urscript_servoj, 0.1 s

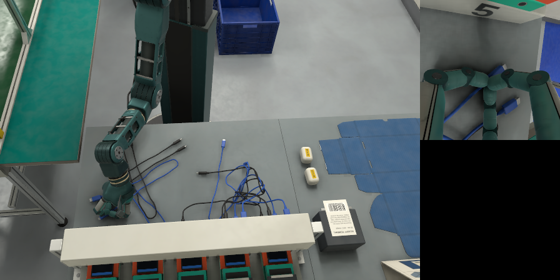R joints -3 17 88 23 -79 84, 588 26 5, 46 -27 -85, -7 -96 27, 2, tips 0 -11 137, 4 3 134, -10 6 137. Torso joints 646. Base. Camera 838 427 1086, -50 -15 -85, -35 94 4
servoj([-0.0517, 0.3040, 1.5285, 0.4085, -1.3779, 1.4681])
rq_move(251)
set_thumb([0.000, -0.011, 0.137])
set_index([0.004, 0.003, 0.134])
set_middle([-0.010, 0.006, 0.137])
set_torso([0.646])
set_base([0.000, 0.000, 0.0000])

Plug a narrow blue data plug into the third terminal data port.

servoj([-0.0503, 0.2916, 1.5689, 0.4102, -1.4011, 1.4781])
rq_move(255)
set_thumb([0.000, -0.004, 0.132])
set_index([0.001, 0.000, 0.130])
set_middle([-0.001, 0.000, 0.130])
set_base([0.000, 0.000, 0.0001])
